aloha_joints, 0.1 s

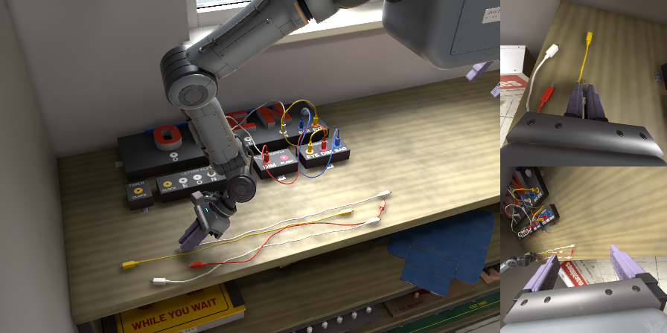R joints -53 50 34 132 -73 -5 -70, 210 -319 240, 13 51 -85, -18 -83 -53, 94. L joints 25 57 -99 82 -42 -66 31, 158 548 -13, -1 72 -70, 100 1 0, 11. Torso joints 627. Base. Camera -694 687 897, 74 -27 -62, -34 -94 0
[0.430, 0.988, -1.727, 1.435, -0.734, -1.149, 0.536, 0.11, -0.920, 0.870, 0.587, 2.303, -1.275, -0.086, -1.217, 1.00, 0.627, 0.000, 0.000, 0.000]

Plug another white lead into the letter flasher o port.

[0.441, 1.049, -1.701, 1.519, -0.760, -1.147, 0.550, 0.00, -0.918, 0.871, 0.583, 2.304, -1.274, -0.088, -1.216, 1.00, 0.627, 0.000, 0.000, 0.000]
